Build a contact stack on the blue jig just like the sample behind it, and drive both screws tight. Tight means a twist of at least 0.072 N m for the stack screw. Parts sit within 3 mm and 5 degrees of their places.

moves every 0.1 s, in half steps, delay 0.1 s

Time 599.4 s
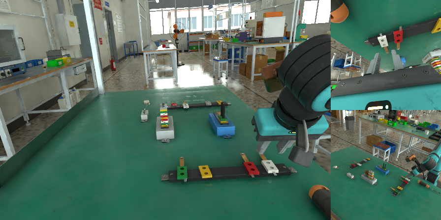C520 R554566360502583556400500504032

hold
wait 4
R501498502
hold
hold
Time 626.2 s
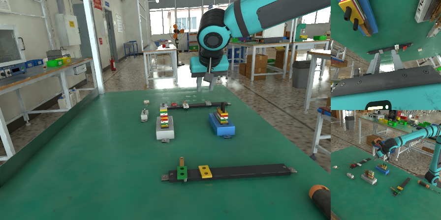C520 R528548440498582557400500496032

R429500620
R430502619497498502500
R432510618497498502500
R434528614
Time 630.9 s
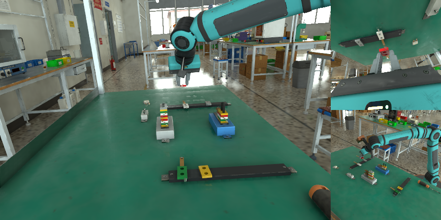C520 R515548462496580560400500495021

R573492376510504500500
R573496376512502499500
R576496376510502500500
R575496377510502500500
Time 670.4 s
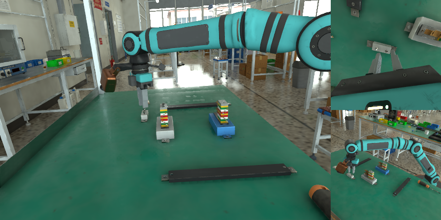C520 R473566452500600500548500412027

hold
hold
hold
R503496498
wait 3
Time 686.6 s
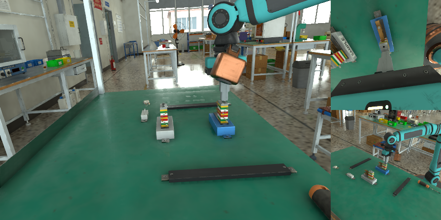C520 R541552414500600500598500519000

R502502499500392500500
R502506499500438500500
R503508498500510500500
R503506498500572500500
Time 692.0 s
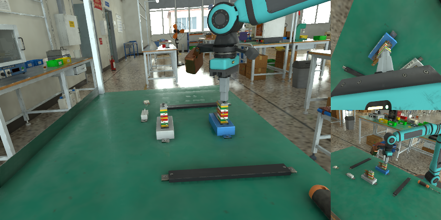C520 R541552414500600500450500414000

R502498499501358502500
R502498499500358500500
R502498499500358500500
R502498499500358500500
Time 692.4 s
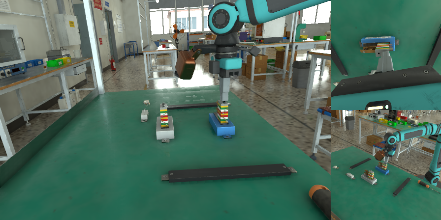C520 R541552414500600501530501405000

R502496499500358500500
R502496499500358500500
R502496499499358498500
R502498499499358498500
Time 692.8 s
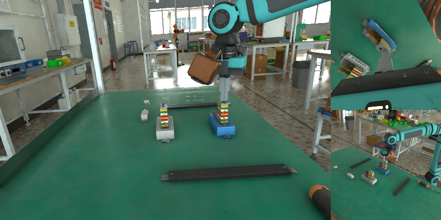C520 R541552414499600501591501458000

R502498499500358500500
R500498497500360500500
R502502496500392500500
R502506496502438499500
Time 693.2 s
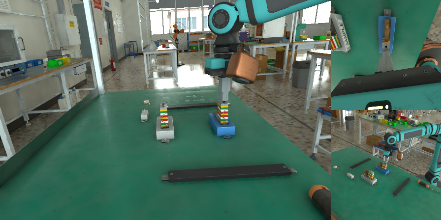C520 R541552414499600500592501539000

R502508499502508499500
R502506499500572500500
R502506499500618500500
R502506499500640500500
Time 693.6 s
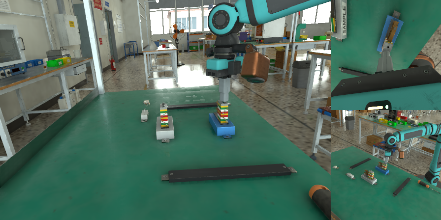C520 R541553414500600500586500550000

R502506499500644500500
R502506499498646501500
R502506499498644501500
R502506499500646500500
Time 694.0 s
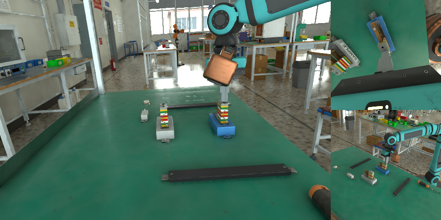C520 R541553414500600500596500472000

R502506499500644500500
R502506499500644500500
R502506499501644502500
R502506499502646499500
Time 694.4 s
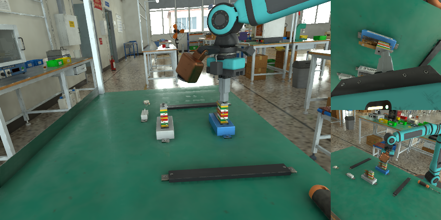C520 R541553414500600499544499410000

R503506500502646499500
R503506500502644499500
R503506500500644500500
R503506500502644499500
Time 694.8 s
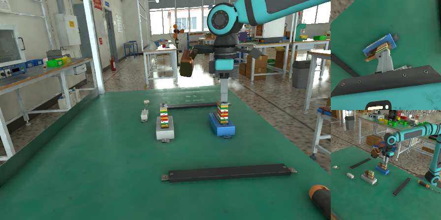C520 R541553414500600499454499411000

R503506500502646499500
R503506500502646499500
R503506500502644499500
R502506499502644499500
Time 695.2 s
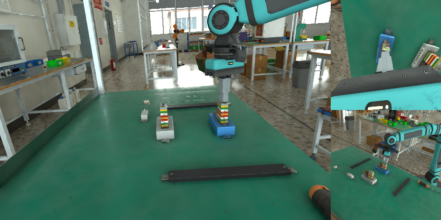C520 R541553414499600500406499465000

R502506499500644497500
R503506498499644498500
R503506498499644498500
R503506498500646500500
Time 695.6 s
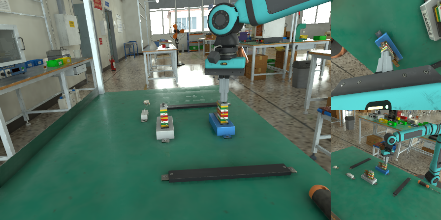C520 R541553414499600500416500554000

R503506498499646498500
R503506498499646498500
R502506499499644498500
R502506499499622498500
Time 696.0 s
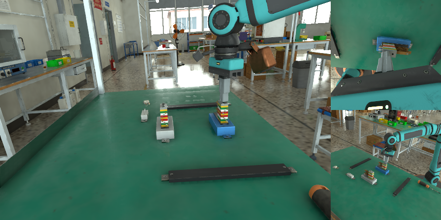C520 R541553414499600500474500597000

R502506499499580498500
hold
hold
hold
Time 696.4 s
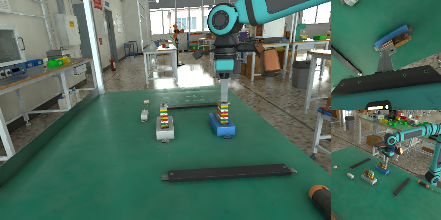C520 R541553414500600500528500596000

hold
R502500499
R502494499500492500500
R502494499501454502500
R502494499501410502500
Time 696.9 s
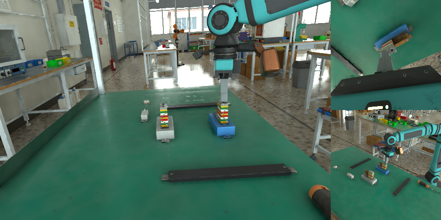C520 R541553414500600500528500596000

R503494498501376502500
R503496498500362500500
R502496496500358500500
R500496497500358500500
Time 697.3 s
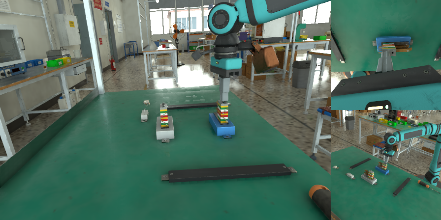C520 R541552414500600500459500591000

R500496497501358502500
R502498499501358502500
R503498498501358502500
R503498498503358500500
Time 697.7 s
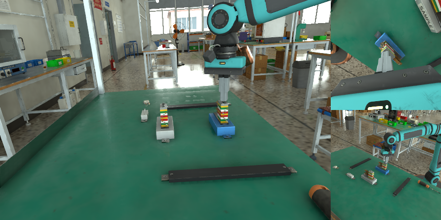C520 R541552414500600499409500540000

R502496499501358502500
R502496499501358502500
R502496499500358500500
R500498497500358500500
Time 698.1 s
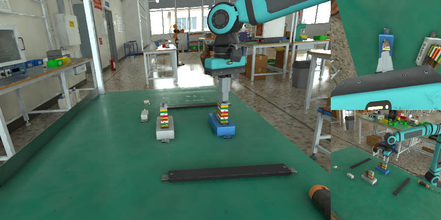C520 R541552414500600500409500459000

R500498497500358500500
R502498499501358502500
R503496498501358502500
R503496498500358500500
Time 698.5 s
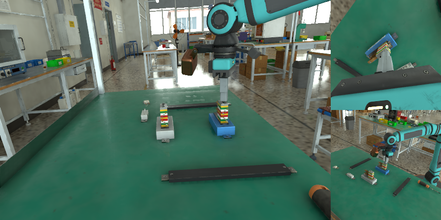C520 R541552414500600500469500405000

R502496499500358500500
R502498499500358500500
R502498499498358501500
R500498497500358500500
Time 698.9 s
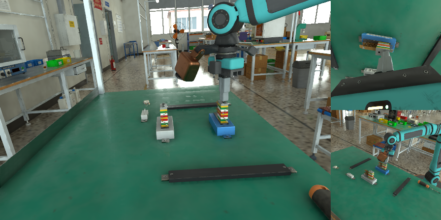C520 R541552414500600501549501413000

R500498497499358498500
R500498497500358500500
R502496499500358500500
R502496499500360500500
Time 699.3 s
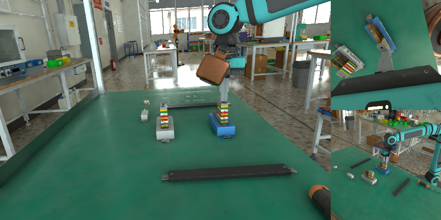C520 R541552414500600500598500478000

R502498499502360499500
R502502499502392499500
R502508499
R502508499500508500500
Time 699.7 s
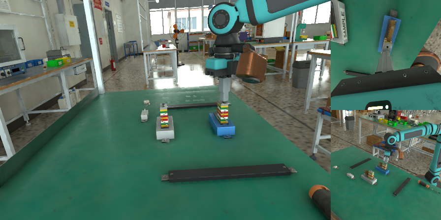C520 R541552414499600500584500554000

R500506497499572498500
R500506497499618498500
R500506497500638500500
R500506497500644500500
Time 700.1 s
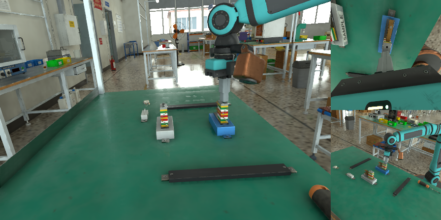C520 R541553414500600500594500534000

R502506499501646502500
R502506499498646501500
R502506499501646502500
R502506499501644502500
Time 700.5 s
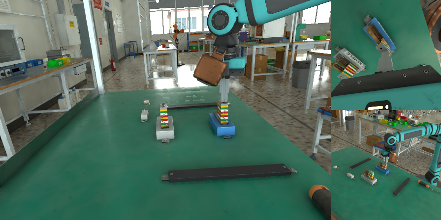C520 R541553414500600500588500453000

R502506499501644502500
R500506500501644502500
R500506500500644500500
R500506500500644500500
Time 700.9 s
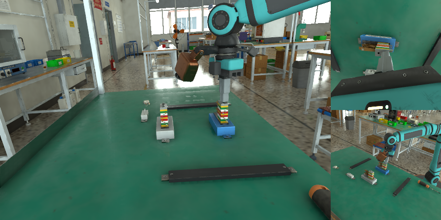C520 R541553414500600500525500403000

R502506499500646500500
R502506499503646500500
R503506500502646499500
R503506500502644499500
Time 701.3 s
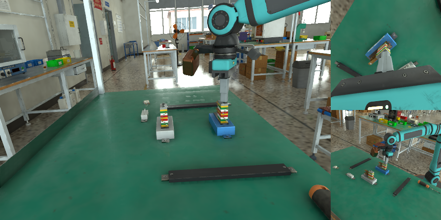C520 R541553414500600499445499417000

R503506500500644500500
R503506500502644499500
R503506500502644499500
R503506500500644497500
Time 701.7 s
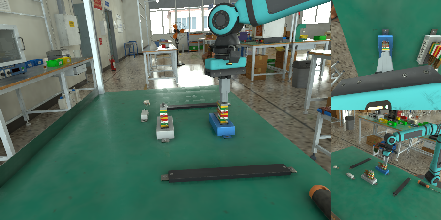C520 R541553414499600500400499495000

R503506500499644498500
R503506500499646498500
R504506499499646498500
R504506499500644497500
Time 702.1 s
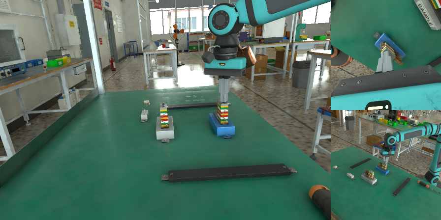C520 R541553414499600500429500571000

R503506498499644498500
R503506498499644498500
R503506498499624498500
R503506498499580498500
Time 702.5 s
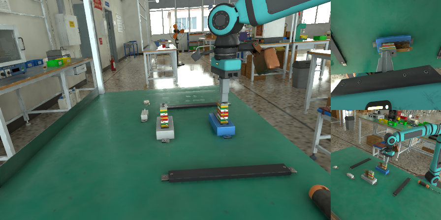C520 R541553414499600500494500600000

hold
R503506498500512500500
hold
hold
